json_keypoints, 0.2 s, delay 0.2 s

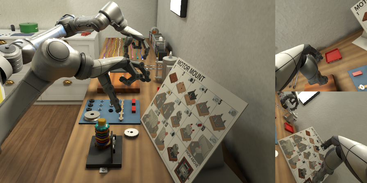R 678 -105 251, 54 15 -83, 54 68 48, 104, tips 9 -10 133, 26 112 135, 7 113 135, -11 44 72. L 623 418 205, 2 1 -100, -94 -33 -2, 63, tips 12 -11 134, 26 -90 135, 7 -91 135, -11 -43 71. Base. Camera 774 -746 536, -11 91 -40, 99 13 2
{"right": {"points": [612.6, -123.6, 349.8, 644.0, -147.7, 220.7, 711.4, -63.0, 280.6], "thumb": [8.7, -10.1, 133.0], "index": [25.9, 112.2, 134.9], "middle": [6.5, 112.7, 135.3], "ring": [-10.9, 43.6, 71.8]}, "left": {"points": [620.6, 417.2, 325.0, 584.3, 404.3, 204.0, 662.7, 431.5, 206.1], "thumb": [12.1, -11.2, 133.8], "index": [25.7, -90.2, 135.2], "middle": [7.2, -90.6, 135.5], "ring": [-10.8, -43.5, 71.3]}, "base": [0.0, 0.0, 0.000]}

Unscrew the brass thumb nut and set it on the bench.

{"right": {"points": [590.5, -67.6, 300.8, 571.0, -103.6, 172.1, 649.7, -10.7, 193.6], "thumb": [8.8, -9.9, 133.1], "middle": [6.5, 112.7, 135.4], "ring": [-11.0, 43.0, 71.9]}, "left": {"points": [620.5, 417.0, 325.1, 584.0, 404.2, 204.1, 662.7, 431.5, 206.2], "thumb": [12.0, -11.5, 133.8], "index": [25.7, -90.0, 135.2], "middle": [7.1, -91.3, 135.5], "ring": [-10.8, -43.8, 70.5]}, "base": [0.1, 0.0, 0.000]}
